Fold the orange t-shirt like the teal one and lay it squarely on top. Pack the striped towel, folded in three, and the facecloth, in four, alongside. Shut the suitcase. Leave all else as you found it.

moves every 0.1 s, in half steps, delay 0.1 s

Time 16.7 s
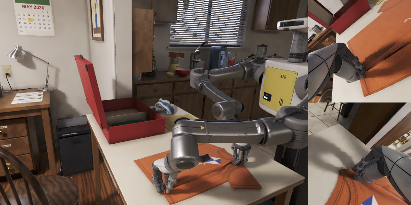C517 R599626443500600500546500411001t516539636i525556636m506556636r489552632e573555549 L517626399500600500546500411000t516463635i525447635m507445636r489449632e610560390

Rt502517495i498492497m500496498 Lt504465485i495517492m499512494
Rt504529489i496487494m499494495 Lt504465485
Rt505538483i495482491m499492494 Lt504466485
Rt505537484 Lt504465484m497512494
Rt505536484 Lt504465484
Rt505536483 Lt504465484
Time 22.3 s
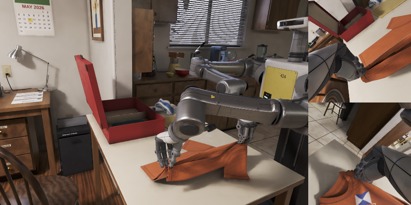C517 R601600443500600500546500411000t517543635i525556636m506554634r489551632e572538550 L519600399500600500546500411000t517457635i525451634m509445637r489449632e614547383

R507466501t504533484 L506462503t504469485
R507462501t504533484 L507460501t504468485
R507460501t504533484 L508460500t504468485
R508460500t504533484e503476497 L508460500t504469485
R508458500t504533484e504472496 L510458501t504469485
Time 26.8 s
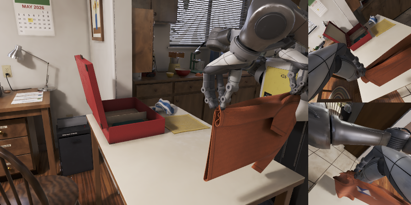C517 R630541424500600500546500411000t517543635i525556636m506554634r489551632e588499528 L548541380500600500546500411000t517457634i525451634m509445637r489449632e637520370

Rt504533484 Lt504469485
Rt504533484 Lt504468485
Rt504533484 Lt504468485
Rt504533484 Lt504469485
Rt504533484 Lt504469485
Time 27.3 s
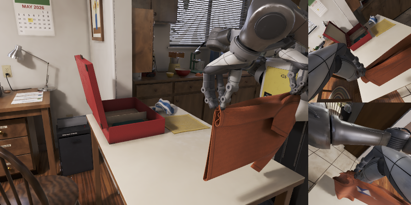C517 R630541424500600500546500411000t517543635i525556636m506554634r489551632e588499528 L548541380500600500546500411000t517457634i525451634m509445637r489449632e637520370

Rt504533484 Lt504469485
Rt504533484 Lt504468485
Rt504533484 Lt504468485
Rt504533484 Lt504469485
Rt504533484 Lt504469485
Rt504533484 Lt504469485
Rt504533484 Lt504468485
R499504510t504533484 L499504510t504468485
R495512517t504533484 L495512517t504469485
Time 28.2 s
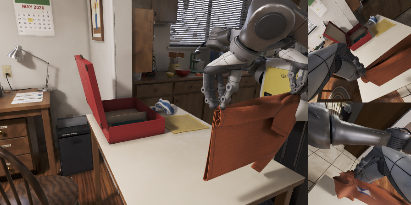C517 R630541424500600500546500411000t517543635i525556636m506554634r489551632e588499528 L548541380500600500546500411000t517457635i525451634m509445637r489449632e637520370

R491518524t504533484 L491516524t504469485
R489520526t504533484 L488518527t504469485e490504504
R489520529t504533484e485512522 L488520527t504468485
R489522529t504533484e485512524 L489520529t504468485
R489524529t504533484e485514522 L488522530t504469485
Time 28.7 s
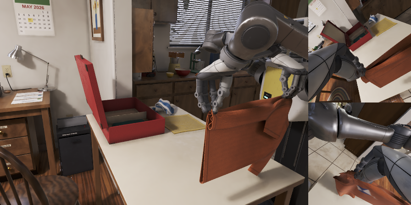C517 R627546430500600500546500411000t517543635i525556636m506554634r489551632e585502533 L545546386500600500546500411000t517457634i525451634m509445637r489449632e636521370

R488526530t504533484e484518523 L487524531t504469485
R487526531t504533484 L485526533t504469485
R485528533t504533484 L485526533t504469485
R487528534t504533484 L485526533t504468485
R485528536t504533484 L485528536t504468485
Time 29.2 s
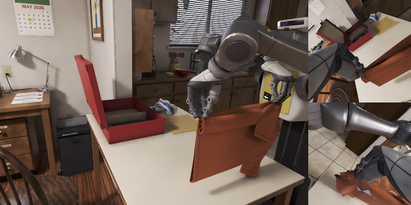C517 R623554437500600500546500411000t517543635i525556636m506554634r489551632e581506541 L540554394500600500546500411000t517457634i525451634m509445637r489449632e634524370

R485532536t504533484 L485530536t504469485
R484532534t504533484 L484530537t504469485
R485532536t504533484 L484532537t504469485
R483534539t504533484 L483532539t504469485
R483536539499500499500t504533484e486526541 L483534539t504469485
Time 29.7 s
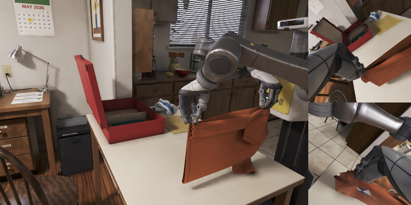C517 R618563446500600500546500411000t517543635i525556636m506554634r489551632e576511550 L536563403500600500546500411000t517457634i525451634m509445637r489449632e630528372

R484536540497500497500t504533484 L484536540496500499500t504468485
R484536540496500499500t504533484 L484536540t504468485
R481538540494500497500t504533484 L483536541494500500500t504469485
R481538540t504533484 L481536540493500499500t504469485e468508522
R483540541497500497500t504533484 L481538540494500497500t504469485
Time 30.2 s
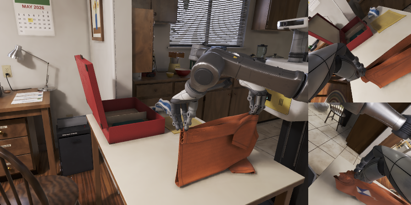C517 R613573456502600496546496411000t517543635i525556636m506554634r489551632e573519562 L531573413501600496546496411000t517457634i525451634m509445637r489449632e624533375

R481538540494500497500t504533484 L481536540496500499500t504469485
R481540540494500497500t504533484 L483540541496500499500t504469485
R484540540494500497500t504533484 L483540541494500497500t504469485
R484540540494500497500t504533484 L481540540494500497500t504469485
R481540540t504533484 L481538540494500500500t504469485
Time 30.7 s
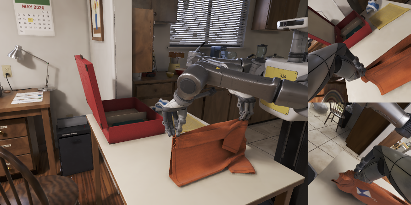C517 R608584466504600491546490412000t517543635i525556636m506554634r489551632e571530576 L525584423505600492546491412000t517457634i525451634m509445637r489449632e617536381

R481540540497500497500t504533484 L483538541494500500500t504469485
R483540541494500497500t504533484 L484538540494500497500t504469485
R483540541493500496500t504533484e510534551 L481538540494500497500t504469485
R483540539493500496500t504533484 L481538540491500497500t504469485
R483538539493500496500t504533484 L483538539490500496500t504469485
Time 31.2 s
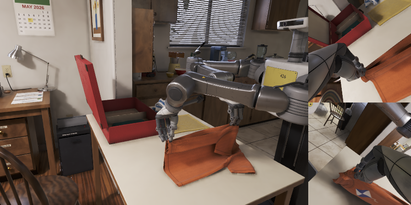C517 R603595476507599486546484412000t517543635i525556636m506554634r489551632e573540589 L520595433507599487545485412000t517457634i525451634m509445637r489449632e609541388

R483538539490500496500t504533484 L484536540490500496500t504469485
R484538537490500496500t504533484 L484536537491500497500t504469485e463510548
R485538536493500496500t504533484 L484536537491500497500t504469485
R485536536493500496500t504533484 L484536534490500496500t504469485
R484536534493500496500t504533484 L484534534490500496500t504469485
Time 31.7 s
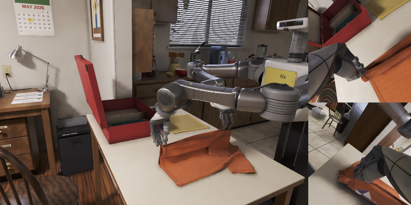C517 R598606486511597478545475414000t517543635i525556636m506554634r489551632e577550603 L515606442511597478545476414000t517457634i525451634m509445637r489449632e601544399

R484534534493500496500t504533484 L485532536491500497500t504469485
R485532533493500496500t504533484 L487530534491500497500t504469485
R485528533493500496500t504533484 L485528533491500497500t504469485
R485526533493500496500t504533484 L485526533493500499500t504469485
R487524531493500496500t504533484e522526529 L487524531493500499500t504469485
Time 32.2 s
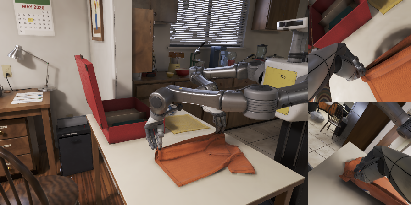C517 R593614494515595471544467416000t517543635i525556636m506554634r489551632e583559613 L510614451515594471544467416000t517457634i525451634m509445637r489449632e594548412

R487522529494500497500t504533484e520524525 L487522531494500497500t504469485
R487520529494500497500t504532484e520526522 L487518531494500497500t504469485
R487520529494500497500t504532484e520526522 L488518530491500497500t504469485
R487518529494500497500t504532484e519524518 L488514527493500499500t504469485
R487514529496500496500t504532485 L488514527494500497500t504469485
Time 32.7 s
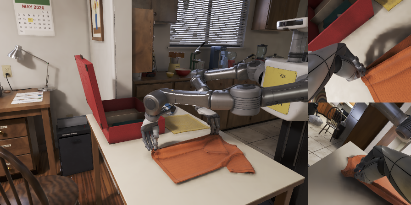C517 R589620502518592465543461419000t517543635i525556636m506554634r489551632e589565620 L506620459518592465543461418000t517457634i525451634m509445637r489449632e589551428

R489512526496500496500t504532485 L489512526494500497500t504469485
R493508516t504532485 L496508518t504469485
R499504507t504532485 Lt504469485
Rt504532485 Lt504469485
Rt504532485 L506498497t504469485
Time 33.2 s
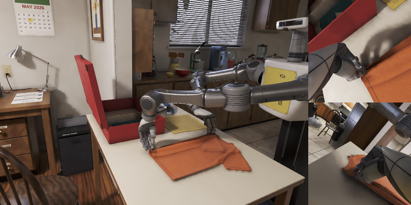C517 R587623507520590462542457420000t517543635i525556636m506554634r489551632e593569624 L504623464520591462542458420000t517457634i525451634m509445637r489449632e586553442

Rt504532485 Lt504469485
Rt504532485 Lt504469485
Rt504532485 Lt504469485
R503498497t504532485 Lt504469485
Rt504532485 Lt504469485
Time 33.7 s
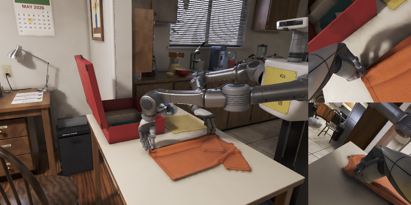C517 R587623507520591463542458420000t517543635i525556636m506554634r489551632e593569624 L504623464519591462542458420000t517457634i525451634m509445637r489449632e586553443

R503498494t504532485 L510498496t504469485
R501498493t504532485 L511498494t504469485
Rt504532485 Lt504469485
Rt504532485 Lt504469485
Rt504532485 Lt504469485
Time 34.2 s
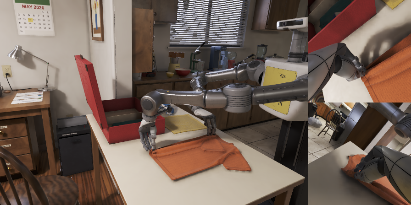C517 R587623506520591463542458420000t517544635i525557636m506554634r489551632e592569623 L504623463519591462542458420000t517457634i525451634m509445637r489449632e587553440

Rt504532485 Lt504469485
Rt504530486i496481492r500501500 Lt503471486i495513493m496512493r500499500
Rt502518492i498491496m500500499r500507500 Lt501483492i498504497m497504495r499493500
Rt499497498i500506499m500512501r500513501 Lt499503499i500489501m499491498r500487501
Rt498485500i501514499m500518501r500516500 Lt497515501i500480501m500479502r500484500
Rt497482500i500516500m500517501r500510499 Lt497519501i500481501m500483500
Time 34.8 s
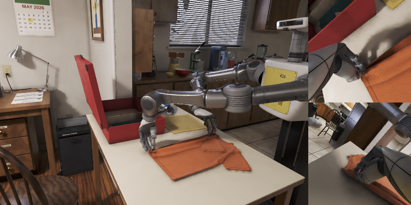C517 R587623506520591463542458420001t517543633i524560636m506561635r489561632e592569623 L504623463519591462542458420000t517456633i526444635m507440635r489439632e587553440

Rt498486501i500512500m500508500r500508499 Lt498513501i499487500m499491499r500492499
Rt499496500i500504500r500506500 Lt499504500m500499498r500494500
hold
Ri500499500
hold
hold
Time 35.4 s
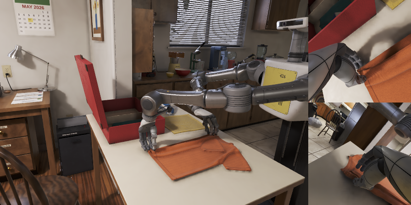C517 R587623506520591463542458420028t515528634i525573635m506573635r489573631e592569623 L504623463519591462542458420029t515472634i525427635m507427635r489427632e587553440

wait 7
R503498500
hold
hold
R499488507 L502484507
R495476514 L496470516
R492470517 L495460520
R493466516 L499460518
R495464511 L502456510501500501500
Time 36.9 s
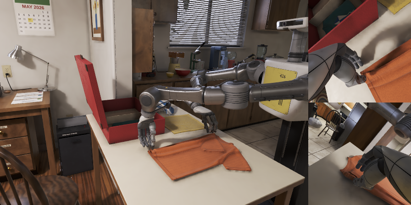C517 R586619509520591463542458420028t515528634i525573635m506573635r489573631e593567626 L503618466519591463542458420029t515472634i525427635m507427635r489427632e586550446

R497462506e497476506 L506452500503500503500
R503458497503500503500 L510446490507500504500
R508454491507500504500 L517444485510500504500
R510450487510500504500e490480496 L521440478511500505500e511470430
R511448483509500505500e481458485 L523438475511500505500e514468427
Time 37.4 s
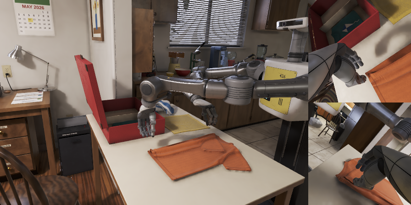C517 R585609510518592465542460419028t515528634i525573635m506573635r489573631e593559627 L503606466517593466543462418029t515472634i525427635m507427635r489427632e587544437

R512448478509500505500e475444477 L523438473511500505500e519474433
R513448474510500504500 L525442468511500505500e520478439
R516450471510500504500 L525450465513500504500
R518450470510500507500 L525456465513498504500
R518454470510500507500 L524460463511498505500
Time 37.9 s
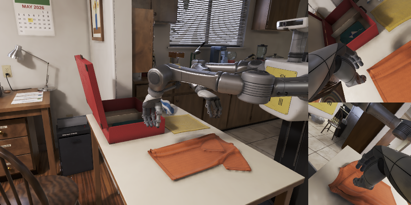C517 R588595505514595473544470415028t515528634i525573635m506573635r489573631e587546622 L508591459512596476544473414029t515472634i525427635m507427635r489427632e592536417

R515458470511500505500 L527462460511500505500
R512460467511500505500 L529464458510500504500
R509462464510500507500 L530464454510500504500
R507464460509500505500 L531468453510500504500
R505466460509500505500e479462447 L533470451510500504500
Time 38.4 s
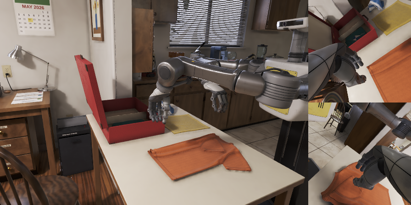C517 R590585497509598483545481413028t515528634i525573635m506573635r489573631e582535612 L514581449507599485546484413029t515472634i525427635m507427635r489427632e601534400

R503470459511500505500 L530472451509500503500
R502472458511500505500 L533476451509500503500
R499474458509500505500 L531480453507500504500e534496461
R498476459507500507500 L530484454507500504500e534496464
R499478460506500506500 L529486455507500504500
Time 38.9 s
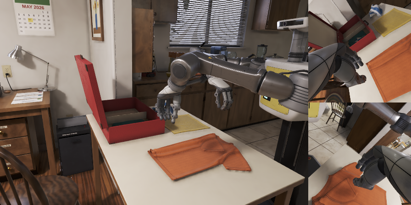C517 R590577486504600493546492412028t515528634i525573635m506573635r489573631e577525598 L522575436503600493546493412029t515472634i525427635m507427635r489427632e611533387

R499480463507500504500 L527488457507500501500
R499484466507500504500 L527492460507500501500
R498486470506500503500 L525494465506500503500
R500490483503500503500 L515496478
R501496496
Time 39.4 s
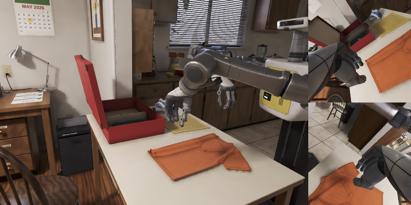C517 R589573476501600500546499411028t515528634i525573635m506573635r489573631e574520585 L529572425500600500546500411029t515472634i525427635m507427635r489427632e621533378

L502496504
hold
R503498503
hold
L500498503
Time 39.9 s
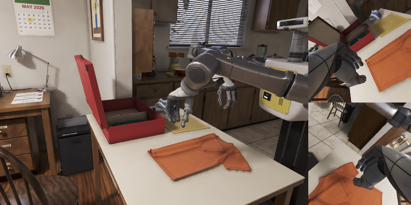C517 R589572475500600500546500411028t515528634i525573635m506573635r489573631e574519584 L529572424500600500546500411029t515472634i525427635m507427635r489427632e622533377

R503498506
L500498506
hold
hold
hold
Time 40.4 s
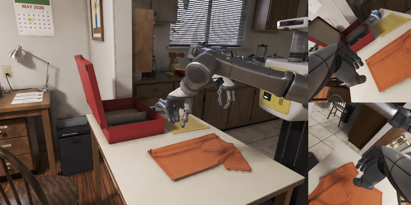C517 R589572476500600500546500411028t515528634i525573635m506573635r489573631e574519584 L529572424500600500546500411029t515472634i525427635m507427635r489427632e621534377

R505510489t500497500i500503500m500503500r500503500 L503508500t500503500i500497500m500497500r500497500
R509520476 L503522497
R512530464e492514459 L503532494501500501500m500498500
R513536457e492516454 L504538493
R517544450e491520445 L507544493501500501500
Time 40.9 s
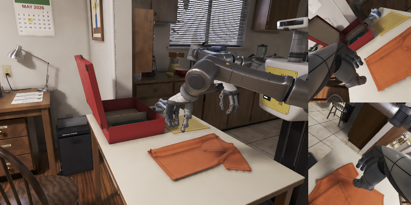C517 R591577469500600500546500411034t514525634i525576635m506576635r489576632e573521579 L529578423499600500546501411034t514474634i525424635m507424635r489424632e622536377

R521548446 L507550493503500500500
R520552441501500501500 L507554490e500526497
R520556439 L505558489501500501500e504528496
R520558436e498524462 L505558489503500503500e506530497
R520560436e504540429 L507562490503500503500e507534498
